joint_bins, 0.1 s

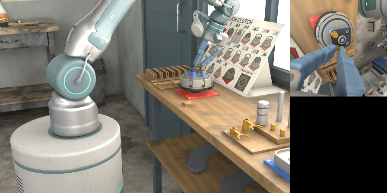R joints 0 35 82 16 83 -56, 571 71 104, -32 26 -91, -71 57 41, 9. Torso joints 84. Base. Camera -291 -1059 437, 46 83 -31, 87 -49 -3

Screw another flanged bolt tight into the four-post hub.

130 126 132 132 123 140 13 128 128 128 128
